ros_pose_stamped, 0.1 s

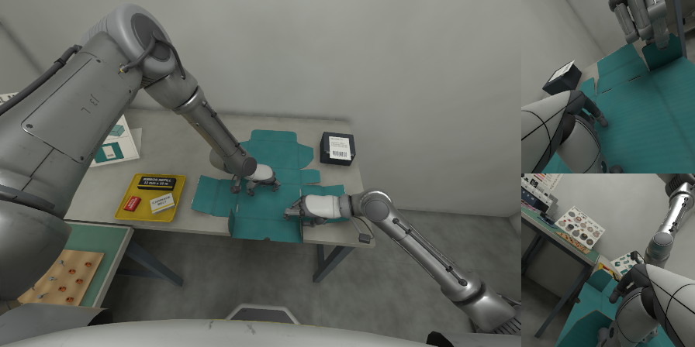R 424 -86 64, 3 45 -89, 7 89 45, 26, tips 15 21 122, 17 80 123, 7 47 80, -11 43 71. L 557 19 15, 0 0 -100, -32 95 0, 42, tips 12 -11 131, 16 -91 132, 7 -47 80, -11 -44 71. Base. Head 3 53. Camera 124 3 709, 60 4 -80, 6 -100 0
right_pose: {position: {x: 0.4241, y: -0.0863, z: 0.0640}, orientation: {x: 0.040, y: 0.972, z: 0.232, w: 0.007}}
right_gripper: {position: 0.0262}
right_thumb: {thumb_x: 0.0149, thumb_y: 0.0212, thumb_z: 0.1216}
right_index: {index_x: 0.0166, index_y: 0.0802, index_z: 0.1233}
right_middle: {middle_x: 0.0069, middle_y: 0.0470, middle_z: 0.0802}
right_ring: {ring_x: -0.0107, ring_y: 0.0434, ring_z: 0.0714}
left_pose: {position: {x: 0.5566, y: 0.0189, z: 0.0153}, orientation: {x: 0.164, y: -0.987, z: -0.001, w: 0.000}}
left_gripper: {position: 0.0418}
left_thumb: {thumb_x: 0.0124, thumb_y: -0.0111, thumb_z: 0.1305}
left_index: {index_x: 0.0162, index_y: -0.0910, index_z: 0.1316}
left_middle: {middle_x: 0.0066, middle_y: -0.0472, middle_z: 0.0798}
left_ring: {ring_x: -0.0108, ring_y: -0.0437, ring_z: 0.0713}
base: {forward: 0.0000, left: 0.0000, turn_left: 0.000}
head: {pan: 0.058, tilt: 0.931}

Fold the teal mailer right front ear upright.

right_pose: {position: {x: 0.4248, y: -0.0669, z: 0.0476}, orientation: {x: 0.040, y: 0.972, z: 0.232, w: 0.007}}
right_gripper: {position: 0.0255}
right_thumb: {thumb_x: 0.0147, thumb_y: 0.0223, thumb_z: 0.1216}
right_index: {index_x: 0.0163, index_y: 0.0800, index_z: 0.1232}
right_middle: {middle_x: 0.0067, middle_y: 0.0462, middle_z: 0.0804}
right_ring: {ring_x: -0.0107, ring_y: 0.0434, ring_z: 0.0709}
left_pose: {position: {x: 0.5566, y: 0.0192, z: 0.0044}, orientation: {x: 0.165, y: -0.986, z: -0.001, w: 0.001}}
left_gripper: {position: 0.0426}
left_thumb: {thumb_x: 0.0123, thumb_y: -0.0122, thumb_z: 0.1305}
left_index: {index_x: 0.0151, index_y: -0.0942, index_z: 0.1323}
left_middle: {middle_x: 0.0073, middle_y: -0.0472, middle_z: 0.0800}
left_ring: {ring_x: -0.0108, ring_y: -0.0431, ring_z: 0.0707}
base: {forward: 0.0000, left: -0.0001, turn_left: 0.000}
head: {pan: 0.060, tilt: 0.931}
